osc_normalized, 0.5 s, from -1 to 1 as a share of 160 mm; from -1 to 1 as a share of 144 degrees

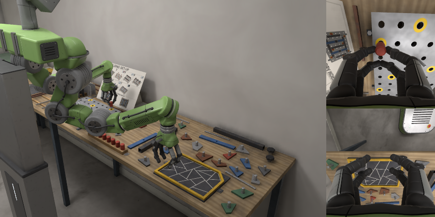R 276 -523 157, 0 0 -100, 0 100 0, 44, tips 18 -30 146, 18 30 147, -18 30 147, -18 -30 147. L 634 304 86, 0 0 -100, -100 2 0, 17, tips 18 16 145, 18 -17 145, -18 -5 141, -18 5 141. Base. Camera -521 -1189 873, 69 60 -41, 65 -76 0

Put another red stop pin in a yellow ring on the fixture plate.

[0.002, 0.000, -0.001, 0.000, 0.000, 0.000, 0.30, 0.000, 0.000, 0.000, 0.000, 0.000, 0.000, 0.000, 0.000, 0.000, 0.000, 0.000, 0.000, -0.004, -0.001, -0.089, 0.000, 0.000, 0.000, 0.96, 0.000, 0.000, 0.000, 0.000, 0.000, 0.000, 0.000, 0.000, 0.000, 0.000, 0.000, 0.000, 0.000, 0.000, 0.000]
